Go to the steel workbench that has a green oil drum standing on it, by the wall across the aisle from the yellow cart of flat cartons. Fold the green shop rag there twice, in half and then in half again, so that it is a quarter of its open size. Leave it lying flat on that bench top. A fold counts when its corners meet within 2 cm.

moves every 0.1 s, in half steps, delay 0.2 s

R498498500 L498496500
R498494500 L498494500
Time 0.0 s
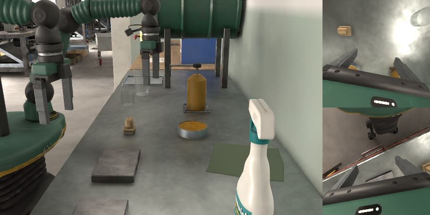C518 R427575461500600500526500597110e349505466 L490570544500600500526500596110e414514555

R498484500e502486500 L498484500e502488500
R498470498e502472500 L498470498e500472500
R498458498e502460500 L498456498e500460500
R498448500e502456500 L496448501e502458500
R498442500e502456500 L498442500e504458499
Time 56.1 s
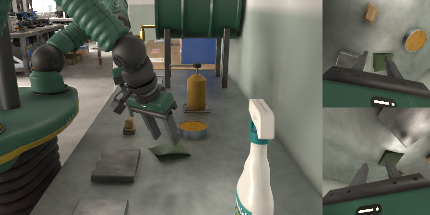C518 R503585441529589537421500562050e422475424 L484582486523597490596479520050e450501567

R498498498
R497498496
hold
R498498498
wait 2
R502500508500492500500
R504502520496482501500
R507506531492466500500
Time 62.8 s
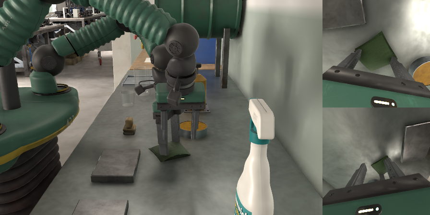C518 R511583442500594535400500500061e440488435 L506604469507600497538500592088e471512539

hold
L498504500
hold
L498502500
L498496500
L498484500
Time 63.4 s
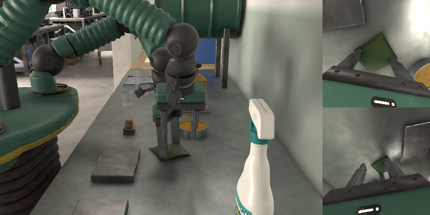C518 R510583442500594535400500500061e440488435 L506606469507600497539500592088e471513539

L495464503
L488446509
L472432524
L459426537
L447432550
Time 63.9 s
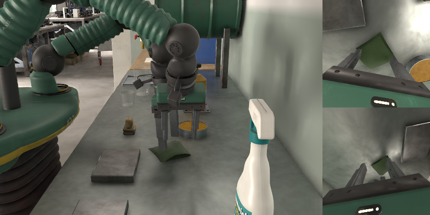C518 R511583442500594535400500500061e440488435 L504598471507600497539500592088e469510541

L438442556
L435452559
L438460556
L452474545
L469484529
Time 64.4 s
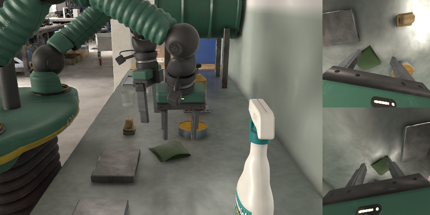C518 R511583442500594535400500500061e440488435 L490583484508600497539500592088e456498554

L484492512
hold
hold
R498496498
hold
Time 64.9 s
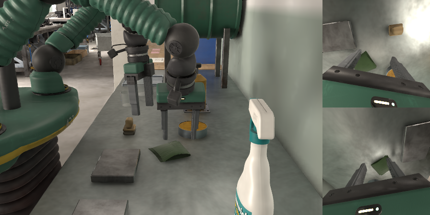C518 R511583442500594535400500500061e440488435 L485580489507600497539500592088e449495561

hold
hold
hold
hold
hold
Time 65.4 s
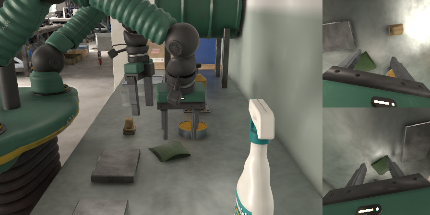C518 R511583442500594535400500500061e440488435 L485580489507600497539500592088e449495561

hold
hold
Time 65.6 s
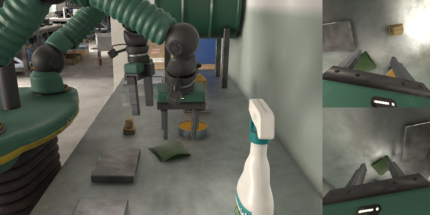C518 R511583442500594535400500500061e440488435 L485580489507600497539500592088e449495561

L498496500
done
